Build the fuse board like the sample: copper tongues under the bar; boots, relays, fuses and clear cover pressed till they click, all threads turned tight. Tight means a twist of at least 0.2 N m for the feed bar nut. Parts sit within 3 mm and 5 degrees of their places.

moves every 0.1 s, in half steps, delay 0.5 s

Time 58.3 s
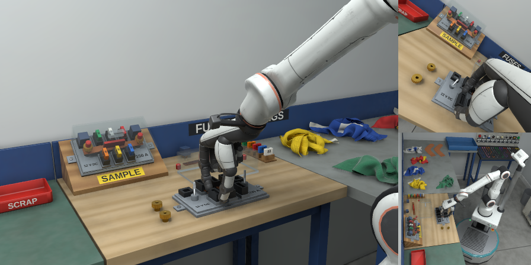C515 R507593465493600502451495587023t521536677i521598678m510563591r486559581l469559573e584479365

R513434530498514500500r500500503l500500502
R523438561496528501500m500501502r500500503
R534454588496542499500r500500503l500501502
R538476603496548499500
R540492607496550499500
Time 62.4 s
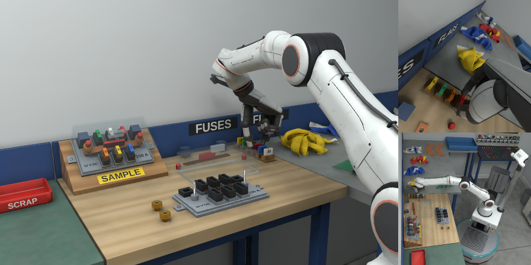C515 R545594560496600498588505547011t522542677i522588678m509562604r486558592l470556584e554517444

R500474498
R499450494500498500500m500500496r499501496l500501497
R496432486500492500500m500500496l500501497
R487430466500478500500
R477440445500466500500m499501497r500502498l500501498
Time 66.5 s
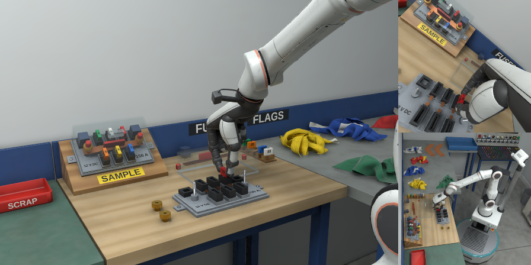C515 R513588489502600496451504587011t521544676i522589678m509564589r486561580l469560572e574479381

R505456507500506500500t501494500i500506500m500499502r500499502l500499502
R511444521500516500500t500495500m500500503r500498506
R525450545502532500500t500497500i500503500m500498510r500498505l501497507
R537462569502548498500m500499507r500498509l502496506
R545480586502560498500m500499510l501498507
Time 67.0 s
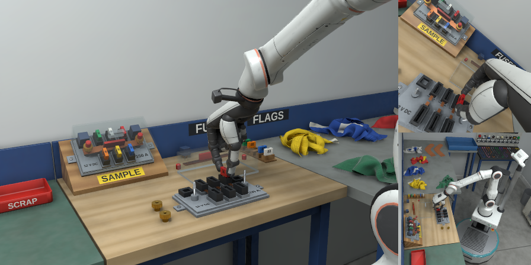C515 R513588489502600496451505587014t521542676i522591678m509564589r486561580l469560572e574479381

R549494594504566497500m500500507r500499506l501499506
R549502598504570497500m500500507l500501504
R549504596505568495500r500500503l500500502
R551504595505568495500m500501502l500500501
R551504599506568497500
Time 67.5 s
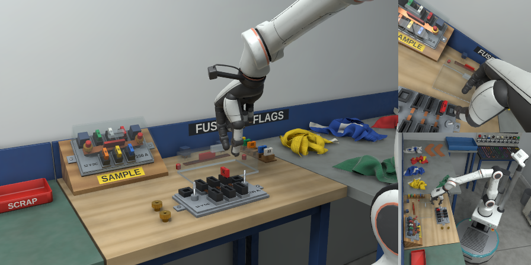C515 R519575499501600496473504596021t521537676i521597678m509561597r486558586l469556578e574479382

R551508595504566497500
R551510595504568497500
R545522586504562497500
R540534577502554498500
R531548556502540498500
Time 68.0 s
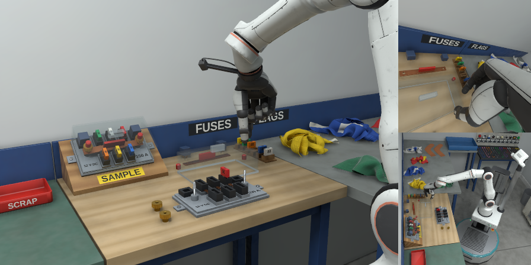C515 R534575527499600497542503591021t521537676i521597678m509561605r486557594l469556584e564486407

R517556532502524498500
R506544511502512498500
R502530502
R502512498
hold
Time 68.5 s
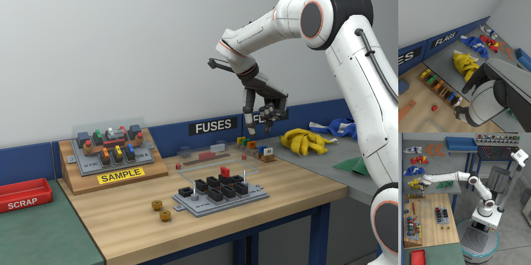C515 R547581551499600499584502554021t521537676i521597678m509562605r486557594l469556585e557504434

hold
hold
hold
R500498498
hold
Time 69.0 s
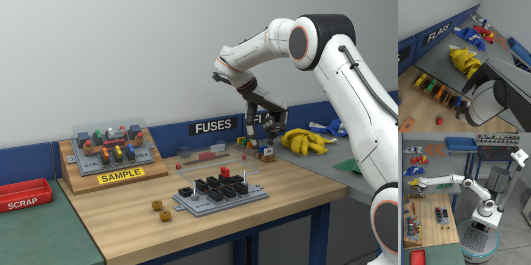C515 R548590554500600499588501547021t521537676i521597678m509562605r486557594l469556585e556508437

hold
R500508498t500504500i500493499
R499516496502498500500
R499516496t500504500i500494500
R500510498t500504500i500496500
Rt500504500i501496500
Rt500499500i500499500
Rt500504498i501494498m500500499r500500498l501500499
Rt500510497i501488497m500499495r500500496l501501496
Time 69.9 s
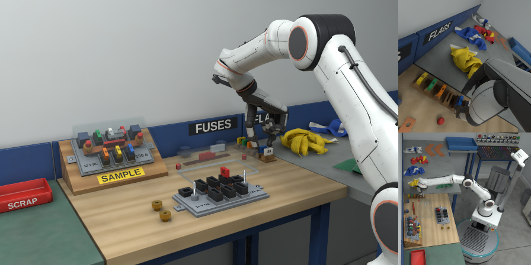C515 R548593553500600500588500548015t522540676i522591678m509562605r486557594l469556585e555508437

Rt501515496i502486496r500500496
Rm500500495r500500496l501501496
Rt502515497i502487496m500500495r500500496l501501497
R500496498r500500496l501501497
R500488498m500500496r500501496l500501497
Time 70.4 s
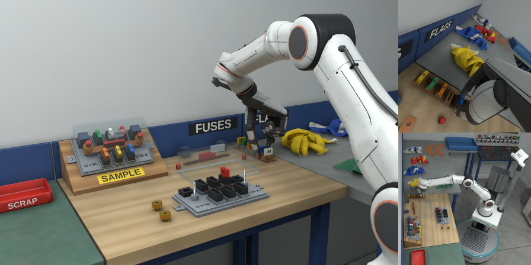C515 R548594553500600500588500548013t522541676i522589678m509562605r486557594l470556584e555508437

R500476498m500500496r500501496l500500497
R499456492500498500500m500500496r500501496l500500497
R495440483500492500500m500500496r499501496l500501497
R487436457500476500500
R482444432498462500500m500501497r499502498l500501498
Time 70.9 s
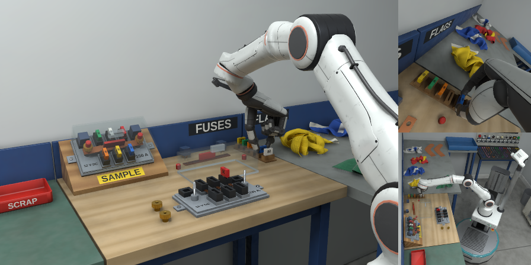C515 R548594553500600500588500548010t521543676i522587678m509562597r486557587l470557578e555508437

R475460415500452500500
R472476405500448500500m500502498r500502499
R468484398500444500500
R468486396498442502500
R470488393498440502500
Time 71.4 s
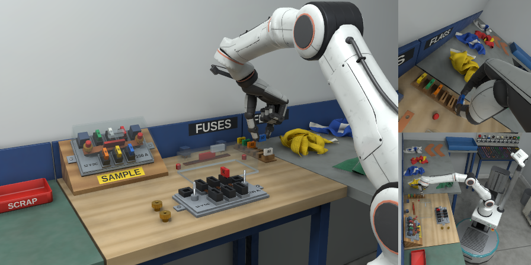C515 R546582549500600500583500555010t522543676i522587678m510562591r486558581l469559574e557501430

R468488394498440502500
R468486398498442500500
R469488400498442500500
R468488396496440503500
R468490396496442503500
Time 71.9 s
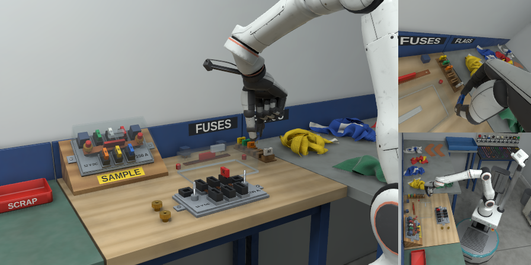C515 R538575524500600500546500589012t522543676i522587678m510564589r486560580l469559573e566483400

R469502404496444503500
R470518409496448503500
R478536437496462503500
R486550464496478503500
R493546483496490503500
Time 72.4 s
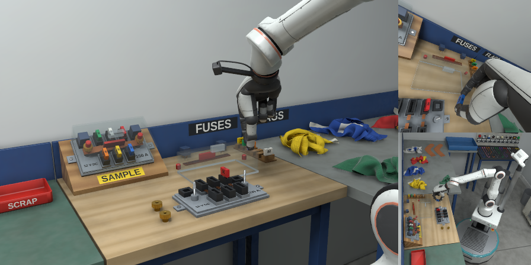C515 R529573495501600501490499600012t522543676i522587678m510564589r486560580l469559573e578478372

R497532494
R500516500
hold
hold
hold
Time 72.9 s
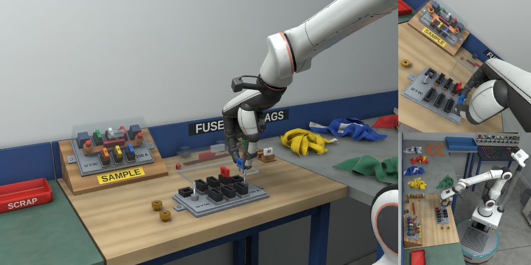C515 R522579475501600501452499588012t522543676i522587678m510564589r486560580l469559573e584480360

hold
R498500500
hold
hold
R500500500
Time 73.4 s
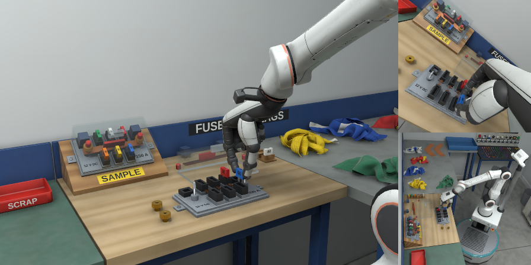C515 R522584474500600500451500587012t522543676i522587678m510564589r486560580l469559573e583480361

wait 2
R500502500498500500500
R500506502498502498500
R500514502
R500518500
R500520498
R500518500
R500512500
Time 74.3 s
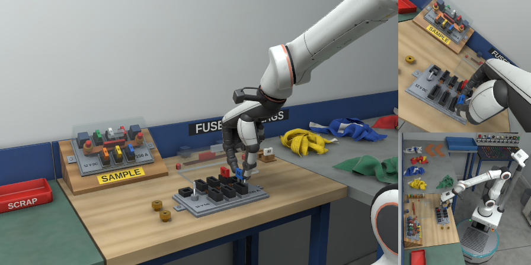C515 R522584474499600499451500587012t522543676i522587678m510564589r486560580l469559573e583479362

hold
hold
R500502498t502511497i501490497
Rt500504499i500497499
R500500500t500499500i500501500
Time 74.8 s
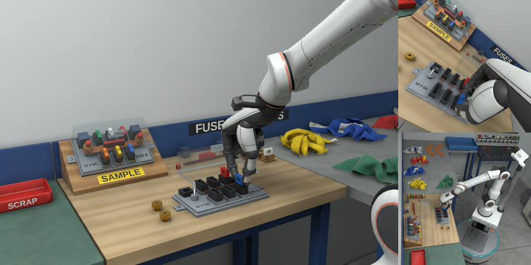C515 R522588475500600499452501588012t522543676i522587678m510564589r486560580l469559573e582479365

R500498500t500498500i500501500
R500488500t500498500i500501500
R500474500t500498500i500502500
R503452506500504500500t500495500i500506500m500499502r500499502l500499502
R509438519500512500500t500497500m500500503r500498506l501497504
R519438548500530500500m499498510r500499505l501497508
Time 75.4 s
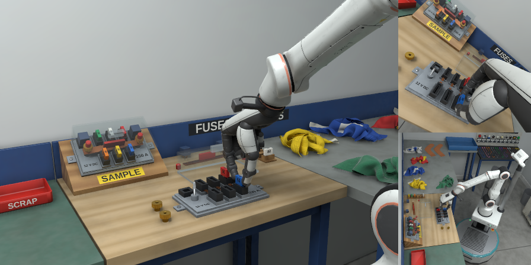C515 R522589475500600499452501588013t522542676i522589678m510564589r486560580l469559573e582479365

R529454574500546500500m499499508r500498509l500499505
R534478590500556498500m499501507r500499507l500500503
R537500596500560498500m500502505r500499506l501500502
R540510601502562498500m500500503l501500502
R542514607504566497500m500500503r500500502l501500502
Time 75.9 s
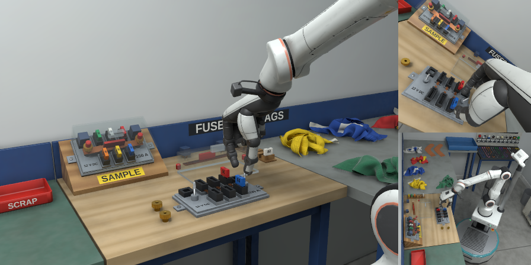C515 R523579477500600499455501589021t521537677i522594678m510563591r486559582l469558575e583480362

R542516607503566495500m500500503l500500503
R542516607503566495500i499500500m500500503
R542516607504568497500
R542516603502566498500m500499502
R540522601501562496500
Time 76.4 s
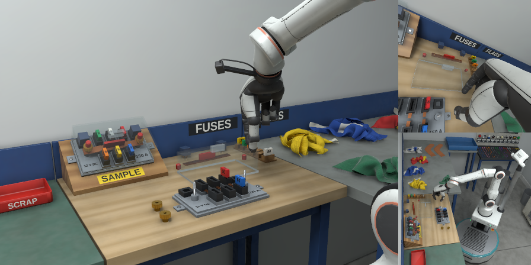C515 R532574500499600498505502600021t521537676i522596678m509563601r486557592l470556581e576478377

R536528594501558496500
R529536574504548497500
R522546551504534497500
R512544528502520498500
R506534511
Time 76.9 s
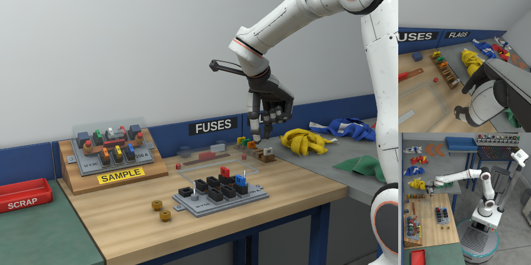C515 R544578529498600498563502577021t521537676i521596678m509562604r486557594l469556584e565486408

R502516500
hold
hold
hold
hold
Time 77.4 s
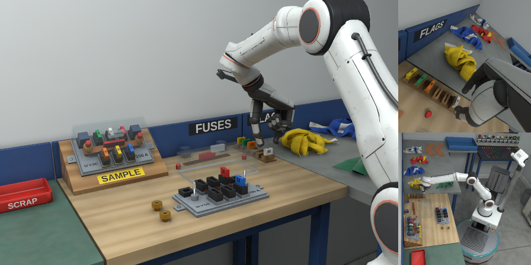C515 R552588547500600499588501547021t521537676i521596678m509562605r486557594l469556584e558502431

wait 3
R501506496t500504500i500495500
R501514496500502502500t500505500i500494500
R500516498i500494500
R500510500t500504500i500494500
Rt500504500i501494500
Rt500499500i500498499
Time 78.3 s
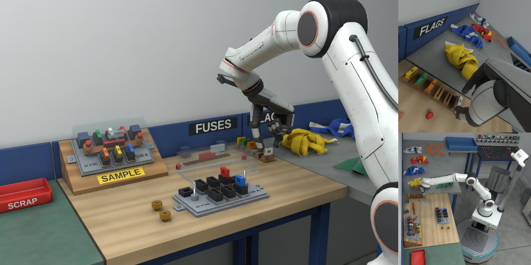C515 R552591547500600499588500548021t521537676i521596678m509562605r486557594l469556584e558502432

Rt500505499i501494498m500500499r500500499l501500499
Rt501511497i501489497m500499495r500500496l501501496
Rt502516496i502486496
Rm500500495r500500496l501501496
Rt501516496i502486496m500500495r500500496l501501497
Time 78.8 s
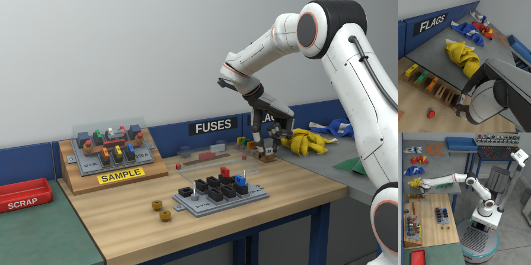C515 R552594547499600499588501547012t521542677i522589679m509562605r486557594l469556584e558502432

R502496498r500500496l500501497
R502488498m500500496r500501496l500500497
R499474496m500500496r500501496l500501497
R497450494502496500500
R492432487502490500500m500500496r499501496l500501497
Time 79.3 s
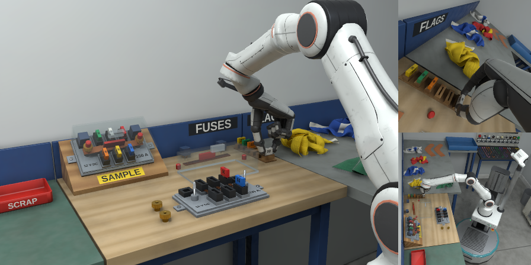C515 R552594547499600499588501547011t522542676i522587678m509562600r486557589l470557579e558502432

R474428463500476500500
R456434438500458500500m500501497r499501497l500501498
R443454418500442500500
R438478408500434500500t502515496m500502498r500502499
R433494407500434500500
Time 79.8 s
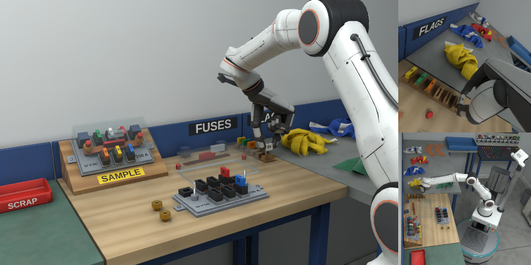C515 R552588547499600500588501548010t521543676i522587678m509562594r486558583l470558575e558501430

R431496403498432500500
R433498405498432502500
R435498407498434502500
R433498405498432502500
R433500407498432502500
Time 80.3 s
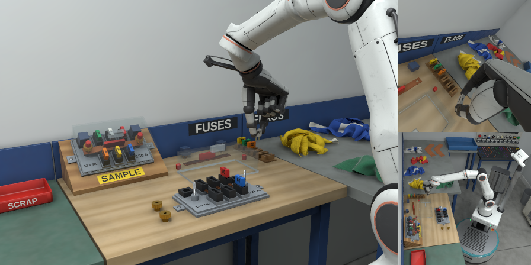C515 R540574530500600500560500580011t521543676i522587678m510563590r486559580l469560573e563486408

R436506409497434505500
R441514418497440505500
R454528438496454503500
R467540456496468503500
R483538478497484505500
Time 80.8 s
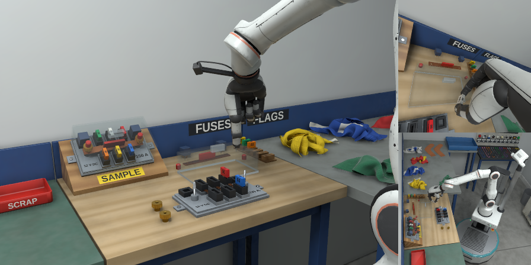C515 R521574505501600500500500600011t522543676i522587678m510564589r486560580l469560573e572479384

R495530493
R500516500498500502500
hold
hold
hold
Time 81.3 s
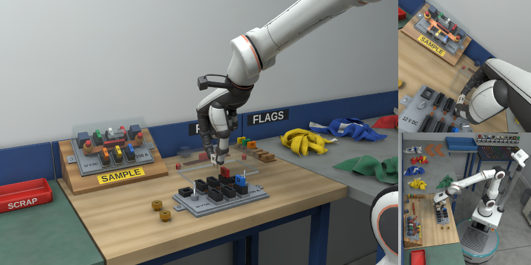C515 R506580485501600500453500588011t522543676i522587678m510564589r486560580l469560573e576478376

hold
hold
R500500502
hold
hold
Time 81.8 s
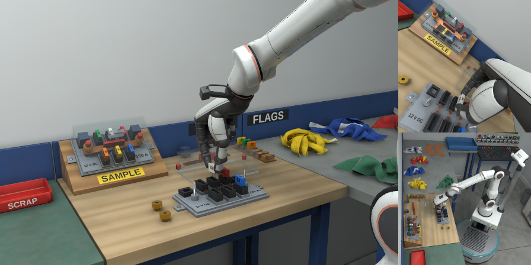C515 R506584484500600499451500587012t522543677i522587678m510564589r486560580l469560573e576478377

hold
R502502498504502501500
R501508496509504503500
R501512496
R502516498
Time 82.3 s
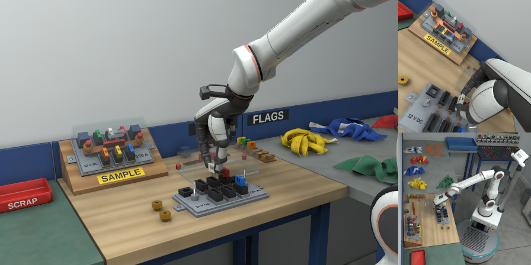C515 R506584485499600499451500587012t522543677i522587678m510564589r486560580l469560573e575478378

R500520500
R500520500
R500512500
hold
hold
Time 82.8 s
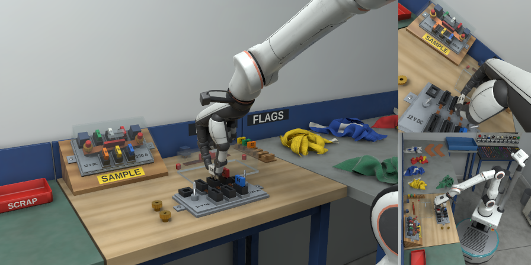C515 R506586484498600503452497588012t522543677i522587678m510564589r486560580l469560573e576478376

hold
hold
hold
hold
hold
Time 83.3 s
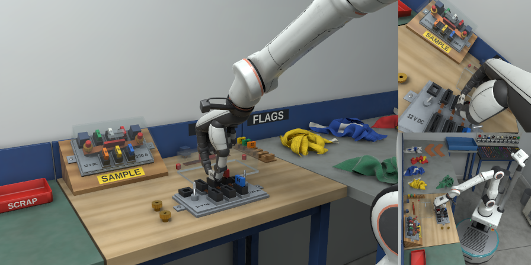C515 R506589485498600503452496588012t522543676i522588678m510564589r486560580l469560573e575478378

hold
hold
hold
hold
hold
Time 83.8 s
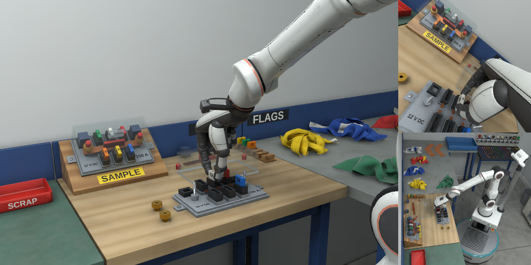C515 R506589485498600503452496588012t522543676i522588678m510564589r486560580l469560573e575478378

hold
hold
hold
hold
hold
hold
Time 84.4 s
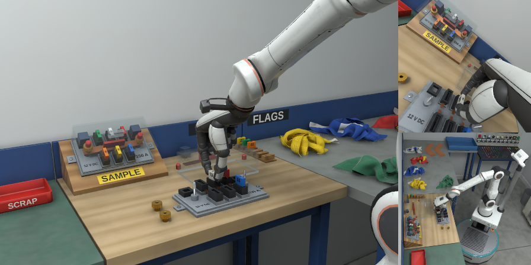C515 R506589485498600503452496588012t522543676i522588678m510564589r486560580l469560573e575478378

hold
hold
hold
hold
hold
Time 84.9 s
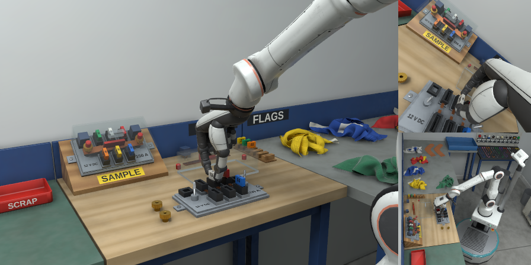C515 R506589485498600503452496588012t522543676i522588678m510564589r486560580l469560573e575478378

hold
hold
hold
hold
hold
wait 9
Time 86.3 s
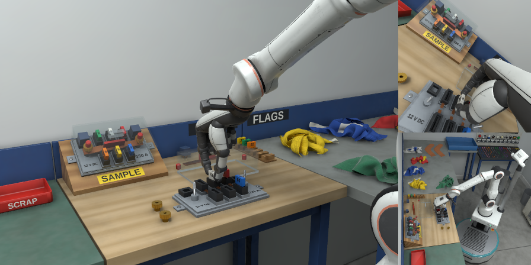C515 R506589485498600503452496588012t522543676i522588678m510564589r486560580l469560573e575478378

hold
hold
hold
hold
hold
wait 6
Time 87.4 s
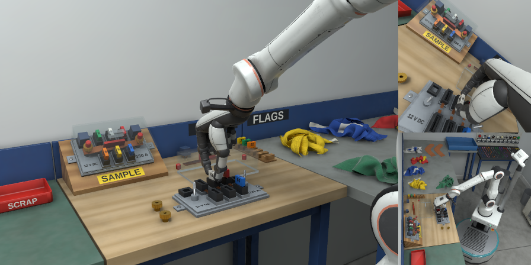C515 R506589485498600503452496588012t522543676i522588678m510564589r486560580l469560573e575478378

hold
hold
hold
hold
hold
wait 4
